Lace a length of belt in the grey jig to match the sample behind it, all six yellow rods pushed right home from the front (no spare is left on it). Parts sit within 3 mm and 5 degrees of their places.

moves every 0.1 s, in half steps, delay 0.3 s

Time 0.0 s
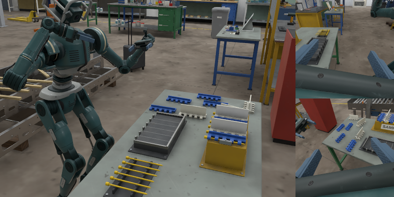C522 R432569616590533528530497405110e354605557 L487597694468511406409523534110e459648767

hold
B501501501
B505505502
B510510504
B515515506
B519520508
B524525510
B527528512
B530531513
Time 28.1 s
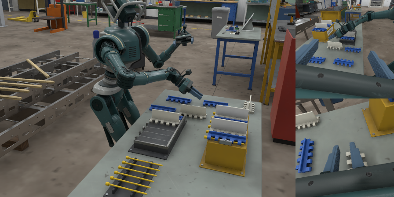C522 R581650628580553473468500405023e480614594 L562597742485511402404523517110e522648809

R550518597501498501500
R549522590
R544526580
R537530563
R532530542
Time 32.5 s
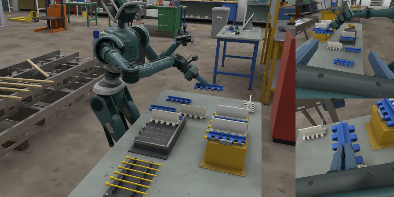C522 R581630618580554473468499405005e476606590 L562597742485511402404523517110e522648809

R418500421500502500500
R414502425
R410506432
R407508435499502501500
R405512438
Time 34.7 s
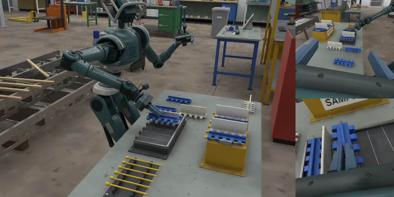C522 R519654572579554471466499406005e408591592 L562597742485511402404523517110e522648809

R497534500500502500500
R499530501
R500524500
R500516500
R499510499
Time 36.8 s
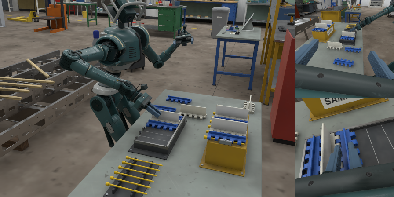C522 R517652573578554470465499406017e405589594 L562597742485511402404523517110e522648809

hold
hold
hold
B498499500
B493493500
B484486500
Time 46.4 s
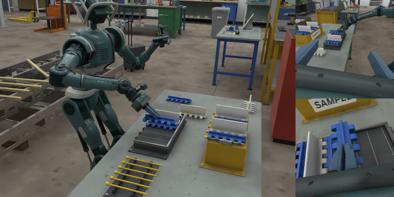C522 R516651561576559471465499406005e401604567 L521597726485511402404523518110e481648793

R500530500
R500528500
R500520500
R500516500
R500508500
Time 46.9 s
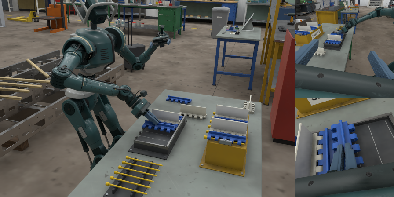C522 R515660561575559471465499406005e403606567 L521597726485511402404523518110e481648793

hold
hold
R500500500500500500512
R500498500
hold
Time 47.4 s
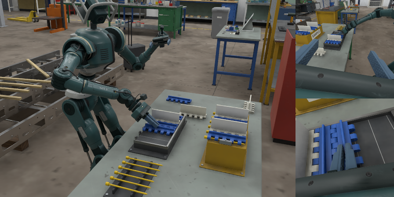C522 R515663561575559471465499406005e403607567 L521597726485511402404523518110e481648793

R499496499
R499490499
R499478501
R503454505
R508434512500500500506
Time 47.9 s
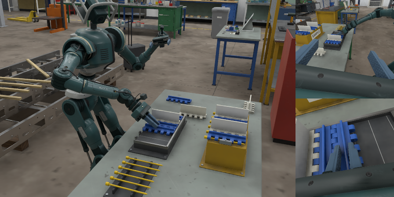C522 R515662561575559471465499406017e403606567 L521597726485511402404523518110e481648793

R519424530
R528428549
R542444570500498497500
R551462584
R554478592500500497500
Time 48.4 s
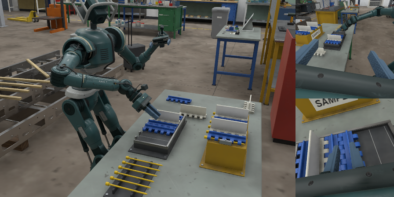C522 R518647565575559471465499406023e405603567 L521597726485511402404523518110e481648793

R557488595
R557494595500500497500
R557498595498500496500
R555502595e588514536
R555508595500498497500e587512543
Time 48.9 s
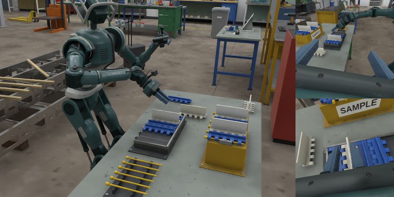C522 R532640589577557472466500406023e425607570 L521597726485511402404523518110e481648793

R557512592
R557522589500500497500
R555534576
R551544560
R543550536
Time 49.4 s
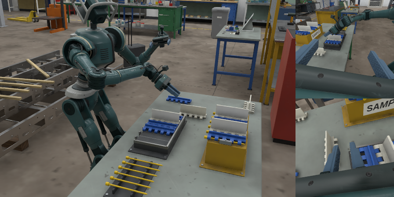C522 R548642613578555472466500406023e449612583 L521597726485511402404523518110e481648793

R532546515
R519536503
R511522499
R504510498
R501504499
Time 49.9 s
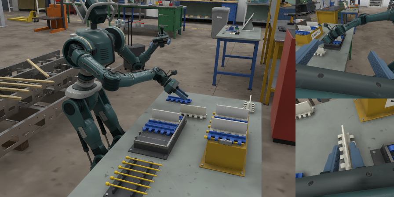C522 R559653624579555471466500406023e458618593 L521597726485511402404523518110e481648793

hold
hold
R504508498
R508516497499500499500
R514530496
R518540495
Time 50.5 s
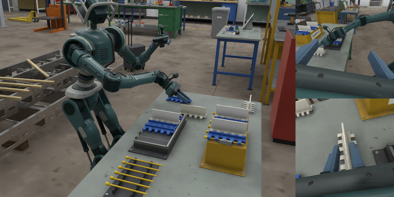C522 R560655624579555472466500406023e458618593 L521597726485511402404523518110e481648793

R517540493499500501500
R514532494
R510520498
R504512498500500500477
R501506499
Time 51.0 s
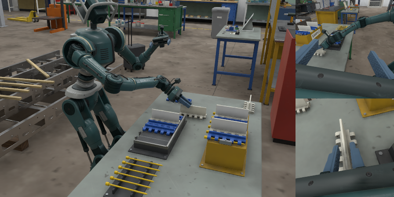C522 R564664623579554471466499406023e460622597 L521597726485511402404523518110e481648793

R501504499
hold
hold
R500490500
R500476500
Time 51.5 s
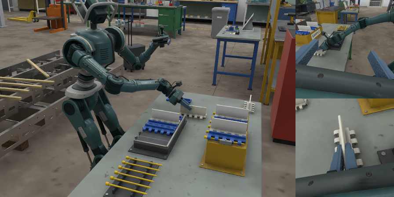C522 R565666623579554471466499406006e460623598 L521597726485511402404523518110e481648793

R500450497
R497428495
R489412485
R482404475
R469410456
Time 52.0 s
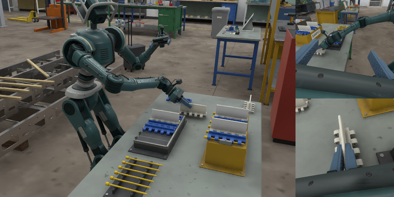C522 R565660622579555471466499406006e460619595 L521597726485511402404523518110e481648793

R459422444
R448444429
R443464419
R440480414
R437488411
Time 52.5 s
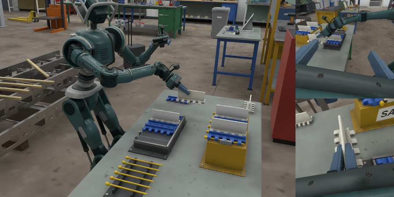C522 R557637612579555471466499406006e450608583 L521597726485511402404523518110e481648793

R436496413
R436498413500502497500
R437500414
R437502414
R437504414
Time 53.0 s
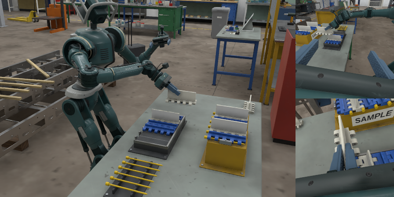C522 R540633589579554471466499406006e427605570 L521597726485511402404523518110e481648793

R437508411
R437514414
R440520417
R446532425
R456542439
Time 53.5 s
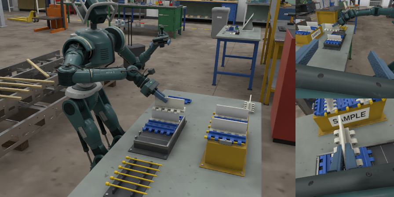C522 R523635566579554471466499406006e404601567 L521597726485511402404523518110e481648793

R469548459
R482544475
R491534489500502500500
R497522495
R500510500
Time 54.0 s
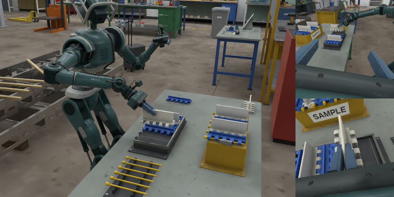C522 R511645550579554471466499406006e394601567 L521597726485511402404523518110e481648793

hold
hold
R500508500
R500518500
R500528500500498500500
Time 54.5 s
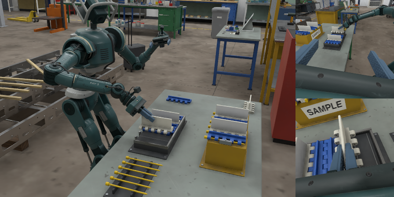C522 R511649549579554470465499406006e394601567 L521597726485511402404523518110e481648793

R500532500
R499528501
R499522501
R500514500
R500510500
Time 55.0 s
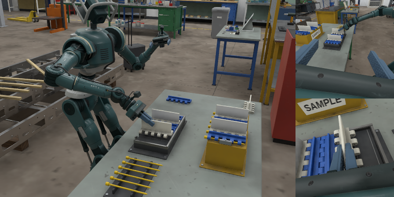C522 R511656549579554471466499406006e395603567 L521597726485511402404523518110e481648793

hold
hold
R499504499500500500511
R499502499
hold
R500496500
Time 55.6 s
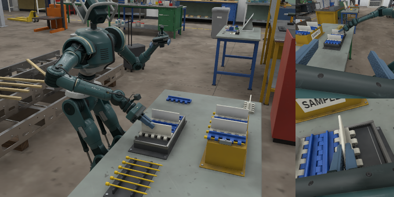C522 R511658549579554471466499406006e396604567 L521597726485511402404523518110e481648793

R500488500
R500478500
R499466501
R502458504500500500506
R505460518
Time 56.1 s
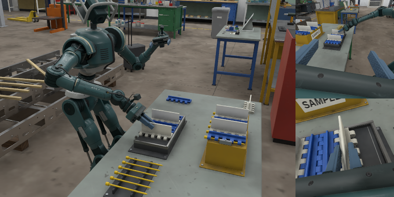C522 R511656549579554471466499406017e395603567 L521597726485511402404523518110e481648793

R510470536
R516480563e515498498
R522488587e531504498
R525494601
R525500603500502500500
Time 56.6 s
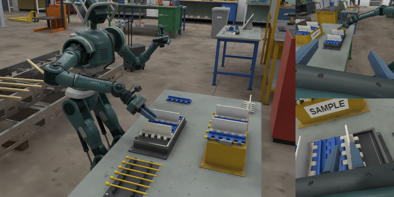C522 R512647555579554471466499406023e396601567 L521597726485511402404523518110e481648793

R527502605
R527504608501502501500
R527506608
R527506605
R527506605500502500500e586528524
